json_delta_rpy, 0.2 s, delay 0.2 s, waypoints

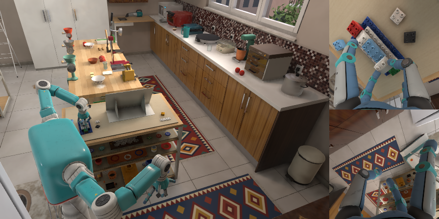R 362 -515 227, 0 0 -100, -7 100 0, 18, tips 0 -16 123, 95 0 110, 0 16 123, -96 0 108. L 290 442 93, 4 24 -97, 99 -17 0, 25, tips 0 18 122, 75 0 122, 0 -20 122, -76 0 122. Base. Camera -49 -1062 1202, 50 66 -56, 81 -58 4

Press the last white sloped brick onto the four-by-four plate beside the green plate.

{"right": {"position": {"x": 0.3, "y": -0.3, "z": 0.1}, "rotation": {"roll": 0.1, "pitch": -0.4, "yaw": 0.1}, "grip": 0.16, "thumb": {"thumb_x": 0.0, "thumb_y": -0.6, "thumb_z": -0.6}, "index": {"index_x": 2.4, "index_y": 0.0, "index_z": -2.3}, "middle": {"middle_x": 0.0, "middle_y": -0.6, "middle_z": -0.6}, "ring": {"ring_x": 0.2, "ring_y": 0.0, "ring_z": 0.3}}, "left": {"position": {"x": -5.3, "y": -6.6, "z": -11.0}, "rotation": {"roll": -0.1, "pitch": -0.2, "yaw": 0.1}, "grip": 0.09, "thumb": {"thumb_x": 0.0, "thumb_y": -21.6, "thumb_z": -13.5}, "index": {"index_x": -0.3, "index_y": 0.0, "index_z": 0.1}, "middle": {"middle_x": 0.0, "middle_y": 31.6, "middle_z": -20.8}}, "base": {"forward": -0.1, "left": 0.0, "turn_left": 0.0}}
